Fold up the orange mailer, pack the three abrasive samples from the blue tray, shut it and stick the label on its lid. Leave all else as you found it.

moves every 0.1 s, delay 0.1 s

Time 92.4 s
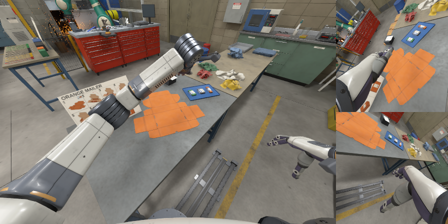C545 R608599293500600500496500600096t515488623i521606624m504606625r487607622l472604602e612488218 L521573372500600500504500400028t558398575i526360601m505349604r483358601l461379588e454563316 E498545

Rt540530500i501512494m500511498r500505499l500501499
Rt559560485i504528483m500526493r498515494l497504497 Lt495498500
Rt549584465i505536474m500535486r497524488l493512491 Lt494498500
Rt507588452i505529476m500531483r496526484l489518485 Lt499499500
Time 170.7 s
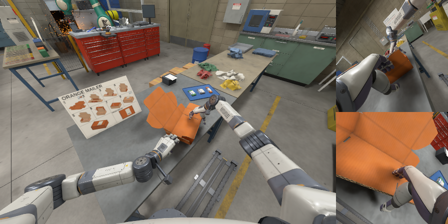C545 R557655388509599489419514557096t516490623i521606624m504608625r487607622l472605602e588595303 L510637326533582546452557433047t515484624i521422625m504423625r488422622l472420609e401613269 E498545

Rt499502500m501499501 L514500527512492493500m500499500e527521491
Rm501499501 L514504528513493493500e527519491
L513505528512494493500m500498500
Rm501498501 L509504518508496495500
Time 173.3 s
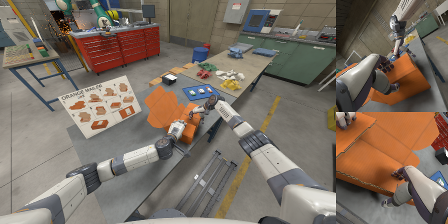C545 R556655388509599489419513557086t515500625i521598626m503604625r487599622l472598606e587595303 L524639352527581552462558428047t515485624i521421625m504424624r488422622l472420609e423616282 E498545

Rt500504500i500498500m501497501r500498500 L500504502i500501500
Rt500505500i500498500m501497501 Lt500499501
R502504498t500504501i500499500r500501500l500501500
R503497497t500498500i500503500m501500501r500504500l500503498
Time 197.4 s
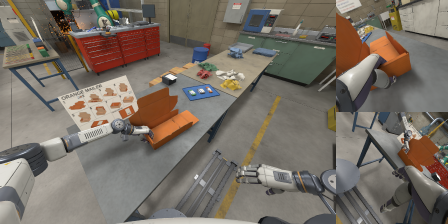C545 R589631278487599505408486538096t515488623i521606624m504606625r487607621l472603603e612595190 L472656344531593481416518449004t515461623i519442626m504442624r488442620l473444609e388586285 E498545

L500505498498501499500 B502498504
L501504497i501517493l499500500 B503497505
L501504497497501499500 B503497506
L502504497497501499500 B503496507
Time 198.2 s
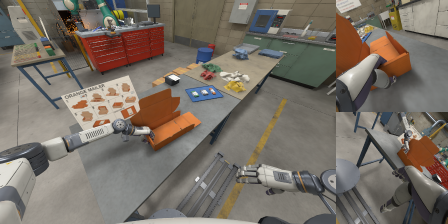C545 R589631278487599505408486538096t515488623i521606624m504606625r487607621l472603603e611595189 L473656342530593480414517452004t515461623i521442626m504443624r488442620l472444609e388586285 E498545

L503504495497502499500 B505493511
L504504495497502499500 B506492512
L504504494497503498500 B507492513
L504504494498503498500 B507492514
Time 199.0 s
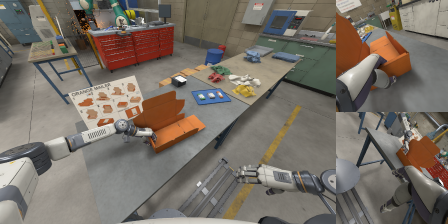C545 R589630278487599505408486538096t515488623i521606624m504606625r487607621l472603603e611595189 L477656339528593478410517459004t515461623i521442626m504443624r488442620l472444609e390587286 E498545

L504504493498504499500 B508489517
L504504493497504499500 B508488518
L504504493497504499500 B508488519
L504504492497504499500 B509487520
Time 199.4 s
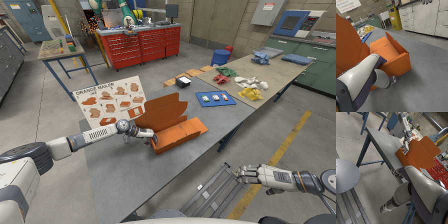C545 R589630278487599505408486538096t515488623i521606624m504606625r487607621l472603603e611595189 L478656337527593476408517464004t515461623i521442626m504443624r488442620l472444609e390587287 E498545

L503504492497504499500 B509487519
L503504493497504499500e503501502 B508486520
L503504493498504499500e504501503 B508485521
L503504493498504499500 B509485521
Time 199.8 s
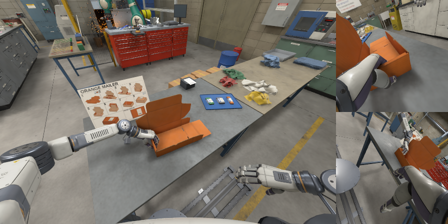C545 R589631278487599505408486538096t515488623i521606624m504606625r487607621l472603603e611595188 L480656334526593475406517469004t515461623i521442626m504443624r488442620l472444609e391588287 E498545

L503504493497505499500 B509485521
L502504494497505499500 B508485521
L502504493497505500500 B507485522
L502504493497505500500t500478490i499518492m501505498l501501500 B508484522
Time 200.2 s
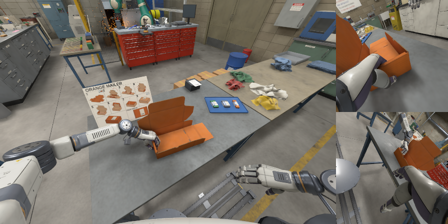C545 R589631278487599505408486538096t515488623i521606624m504606625r487607621l472603603e612595190 L481656332524593474405517475003t515461623i521442626m504443624r488442620l472444609e392588287 E498545

L502504493497505499500 B508484522
L502504494497505499500 B507484522
L501504494498505500500 B507483523
L500504494497505500500 B507483523
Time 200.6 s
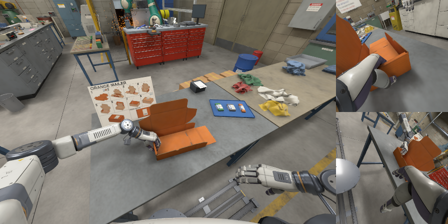C545 R589631278487599505408486538096t515488623i521606624m504606625r487607621l472603603e611595188 L482656330522593472403517482004t515461623i520442626m505443624r488442620l472445609e393588289 E498545

L501504495497505499500 B507483522
L501504495497505499500 B506483522
L500504496497505500500 B506483522
L500504496497505500500 B506483522
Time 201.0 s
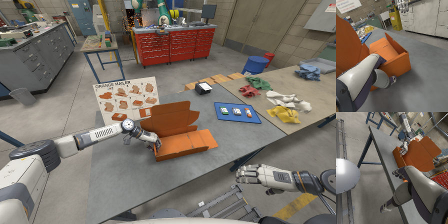C545 R589631278487599505408486538096t515488623i521606624m504606625r487607621l472603603e611595189 L482656329520593471402518488004t515461623i520442626m505443624r488442620l472445609e394589290 E498545

L500504496497505500500t501478490l499501500 B505483522
L500504497497504500500 B505483522
L500504497497505500500 B505484521
L500504497497505500500 B505484521
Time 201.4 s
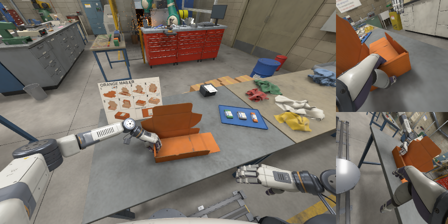C545 R589631278487599505408486538096t515488623i521606624m504606625r487607621l472603603e611595189 L482656328518593469402517494004t515461623i520442626m505443624r488442620l471445609e395589291 E498545

L500504498497504500500 B504484520
L500504498497504500500 B503484520
L500504498497504500500 B503485520
L500504498497505500500 B503485519
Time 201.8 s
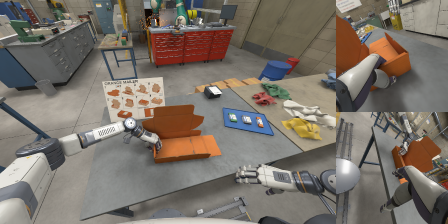C545 R589631278487599505408486538096t515488623i521606624m504606625r487607621l472603603e612595190 L482656327517593469401517499004t515461623i520442626m505443624r488442620l471445609e397589291 E498545

L500504499497505500500 B503486518
L500504499497504500500 B503486518
L500503499497504500500 B502487518
L500503500497504500500 B502487517
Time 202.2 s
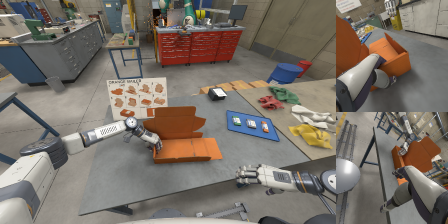C545 R589631278487599505408486538096t515488623i521606624m504606625r487607621l472603603e611595189 L482656327515593468402517505004t515461623i520442626m505443624r488442620l471445609e398589293 E498545

L500504500497504500500l502500500 B502488516
L500504500497503500500 B501488515
L499504500497503501500 B501488514
L499504500497504501500 B501489514
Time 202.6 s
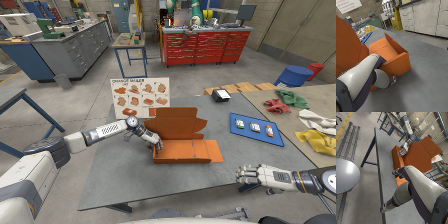C545 R589631278487599505408486538096t515488623i521606624m504606625r487607621l472603603e611595189 L482656327514593467402518510004t515461623i520442626m505443624r488442620l472445609e400590294 E498545

L500504500 B501490513
L500504500497503500500 B501491512
L500504500497503500500 B501491511
L500504500497503501500e507499506 B500492511
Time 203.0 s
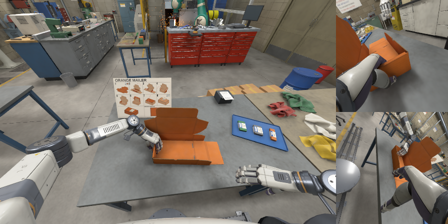C545 R589631278487599505408486538096t515488623i521606624m504606625r487607621l472603603e612595190 L482656327512593467402517513004t515461623i520442626m505443624r488442620l472445609e401590294 E498545

L500504500497502501500 B500493510
L500503500497502501500 B501494508
L500503500497502500500 B500494507
L500504500497502500500 B500495507
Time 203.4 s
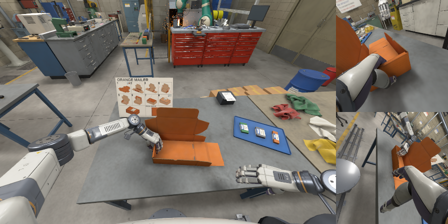C545 R589631278487599505408486538096t515488623i521606624m504606625r487607621l472603603e612595190 L482656328511593466403517516003t515461623i520442626m505443624r488442620l472445609e402589296 E498545

R500500500 B500496506
L500504500497502501500 B500496505
B500497504
B500498503
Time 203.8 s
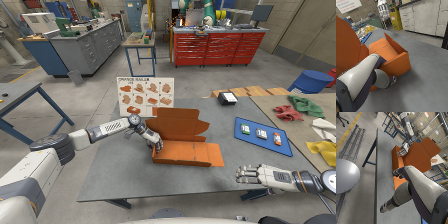C545 R589630278487599505408486538096t515488623i521606624m504606625r487607621l472603603e612595190 L482656328511593466403517518003t515461623i520442626m505443624r488442620l472445609e403589296 E498545

Lt500479491
hold
hold
L500500501500500500500
hold
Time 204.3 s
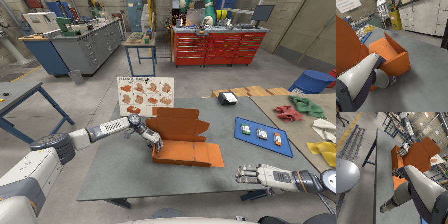C545 R589630278487599505408486538096t515488623i521606624m504606625r487607621l472603603e612595190 L482656328510593466403517518004t515461623i520442626m505443624r488442620l472445609e404589296 E498545

Rt505503501i500502499m500501500
Rt534524502i501508497m500509499r500503499
Rt557554489i503524487m500522494r499514495l498504498
Rt554581469i505530480m500536485r497527487l494509494
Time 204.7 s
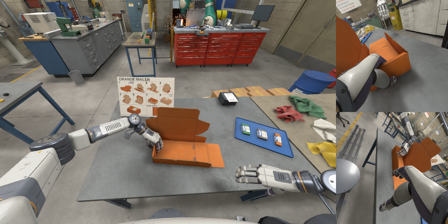C545 R589630278487599505408486538096t524492625i521608623m504608625r487607621l472603603e612595190 L482656328510594467403517518004t515461623i520442626m505443624r488442620l472445609e403589296 E498545

Rt517589453i505527478m500532483r496528484l490515487
Rt486568460i503516485m500522486r496524481l491514487
Ri501506493m500510491l494510490
Rt490512491i500503496m500506494l497505494
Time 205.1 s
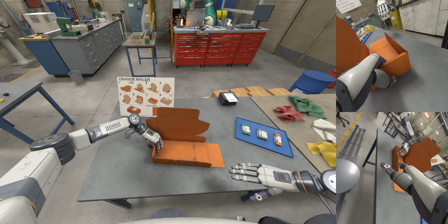C545 R589630278487599505408486538040t571589583i526640600m504647608r484638605l463616593e612595190 L482656328510594466403517518004t515461623i520442626m505443624r488442620l472445609e403589296 E498545

Rt493505498m500504496l499503496 Ll499501500
R492507500l499502497 Lt498486495i501515495m500503499r500499501
R478520501500499500500 Li501514495m500502499
R466531501500498500500 Ll501499500
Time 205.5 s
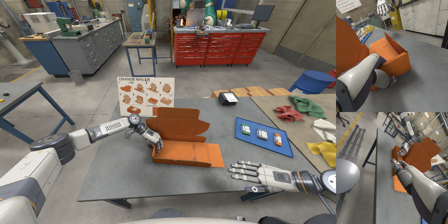C545 R588631278487599505408486538030t558603574i527643597m504653602r482645598l461622586e612596189 L482656328510594467403517518004t515461623i520442626m505443624r488442620l471446610e403589296 E498545

R462535501500497500500t501500500 Lt499482493i499514494m500503498r500501500
R462535501 Lt499480491i498515493m500504498r500502499
R462535501501498500500 L500501499t500477490i498517493l501501499
R465534503501497500500t499500500
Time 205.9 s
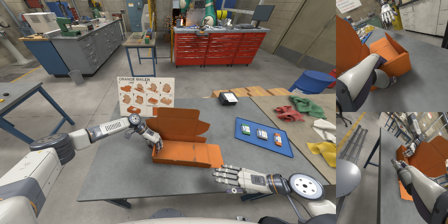C545 R574644278487599504407487535030t557603574i527643596m504653602r482645598l460623585e608600190 L482656328510594467403517518004t515462624i521442626m505443624r488442621l472445610e403589296 E498545

R471532505500496501500t498501500 Lt499481492i500516493
R483528510500495501500 L500501500t499486495i500514495m500502499r500499501
R498524515500494500500t499500500 Lt499485494i499515494m500503499
R506517515501495500500 Lt499482492r500500501
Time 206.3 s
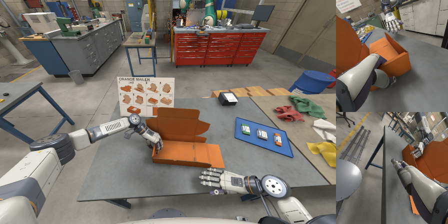C545 R563657280487599504406486530030t556604574i527643596m504653602r482645598l460623585e605607195 L482656328510594467403517518004t515461623i522442626m505443624r488443620l473445609e403589296 E498545

R506509509 Lt500479491i499517493m500504498r500502499
Rt500501500 Lt500478490i499518492
Lr500502499
Li498518493m500505498
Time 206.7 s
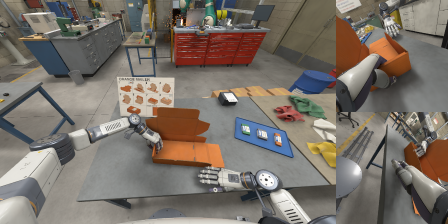C545 R564662284486599504404486526030t556603574i527643596m504653602r482645598l460623585e606609200 L482656328510594467403517518004t515461623i522442626m504443624r488443621l473445609e403589296 E498545

hold
hold
Li500519492l499500500
R500500499
hold
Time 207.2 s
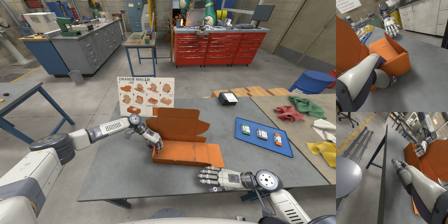C545 R564662284487599504404486526029t556604574i527643596m504653602r482645598l460623585e606609200 L482656328510594467403517518004t515461623i520442626m504443624r488444620l472445609e403589296 E498545

hold
Ll502501500
hold
R501500502
R503500508 L500503500
R505500516 L500504500l499501500
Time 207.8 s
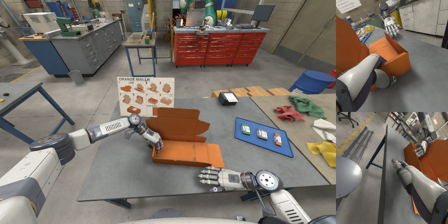C545 R564662284487599504404486526029t556604574i527643596m504653602r482645598l460623585e606609200 L482656328510594467403517518004t515461623i521442626m504443624r488444620l472445609e403589296 E498545

R507501520 L500504500
R509501521e503508520
R509500521
R509499522500500500500 Ll501499500
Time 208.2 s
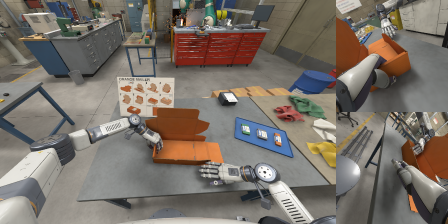C545 R567662291486599504404486526029t556604574i527643596m504653602r482645598l461623585e608611206 L483656328511594467403517518003t515461623i521441626m504443624r488444620l471446609e403589296 E498545

R508500521500499500500
R508500521500498500500
R506500522500497500500
R504500522500496500500l498500500
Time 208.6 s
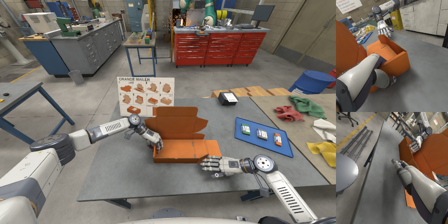C545 R571662299486599504404486524029t556604574i527643596m504653602r482645598l461623585e610613214 L483656328511594467403518518003t515460623i520441626m504443624r488444620l472445609e403589296 E498545

R502500522500495500500 Lm500504498l501501500
R499500522500494500500l500500499
R496500522499492499500r497501499l501500500
R493500522499491499500r496502498
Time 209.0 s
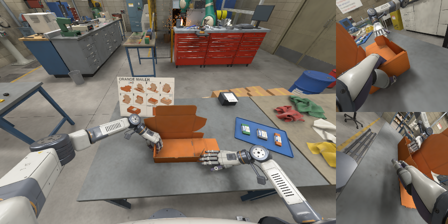C545 R571662307486599503403486517029t556604574i527643596m504653602r485644598l459623585e612615225 L482657328511594467403518517003t516460623i520441626m504443624r488445620l473446609e403589296 E498545

R490500521500491500500
R487501520500490500500r501500500
R485501518500489500500m496502497r501499501
R483500516500489499500
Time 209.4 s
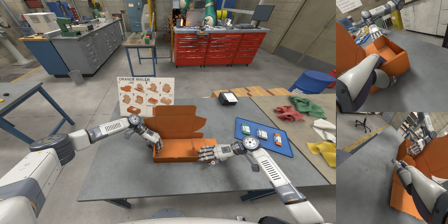C545 R568662316486599500401486502028t556604574i527643596m506650605r482645597l460623585e611616238 L482657328511594467403517517003t516461623i520441626m504444624r488445620l473446609e403589296 E498545

R482500515500488499500m497503496
R482500514500488500500m499503496
R481501513500487500500i500501500
R480501511500487500500m501500500
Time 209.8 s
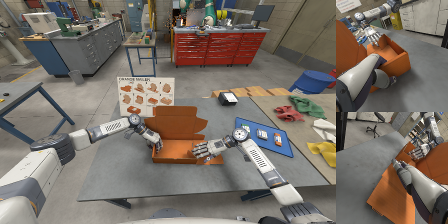C545 R561661322486599498402486486029t556604574i526642598m503654601r482645598l460623585e608617250 L482656328510594466403517518004t516462623i521442626m504444624r488445620l473446609e403589296 E498545

R479500509500487499500i501502498m502500501
R480500507500487500500i501499501
R487500504i501497502
R497500501i501502497m500499501
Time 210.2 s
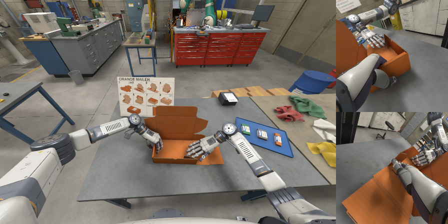C545 R554662325487599496405486471029t556604574i526642599m504654601r482645598l460623585e603618260 L482656328510594467403517519004t516462623i521442626m504444624r488444620l473446609e404589296 E498545

R515500495500505500500i501504494
R530501489500510500500i502506492 Lt498478490m500502499
R537501482500513500500i502505493
R536500477500512500500i502504493e520494460
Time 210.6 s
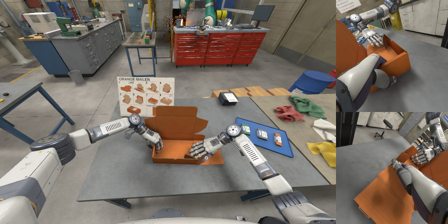C545 R559662323486599497404486474028t556604574i526641600m504653602r482645598l460623585e606617257 L482656328510594466403517519004t515462623i521442626m504444624r488444620l473446609e404589296 E498545

R534499477500510499500i502503494
R536498482500509499500i500500499
R542496496500506498500
R547493510i499500500
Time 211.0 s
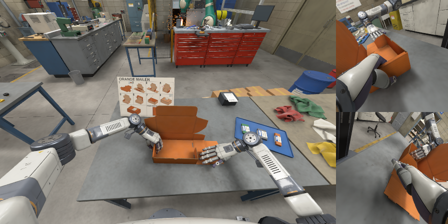C545 R574661314487599499401487490028t556604574i527642599m504653602r482645598l460623585e614614243 L482656328510594467403517518004t515461623i521442626m504443624r488445620l473446609e404589296 E498545

R548492521500500498500i499500500
R544493527500499498500
R532496537500498498500
R520498547500496499500i500500499
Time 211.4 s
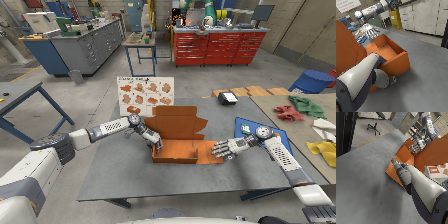C545 R592658322489599499401489490027t556604574i526640602m504653602r482645598l460623585e618609248 L482656328510594467403517518004t515461623i521442626m504443624r488445620l473446609e404589296 E498545

R510500556500495499500
R506501557500495499500
R501501554500495499500i501505494
R496502547500495499500i501506493
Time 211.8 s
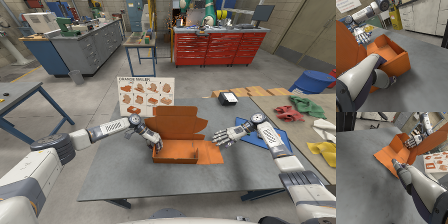C545 R597658341489599499402489485026t556604574i526637604m504653602r482645598l460623585e613605271 L482656328510594466403517518004t515461623i521442626m504443624r488445620l473446609e404589296 E498545

R485503535500496500500
R476505524500496500500
R469506515500497501500
R467506512500497501500
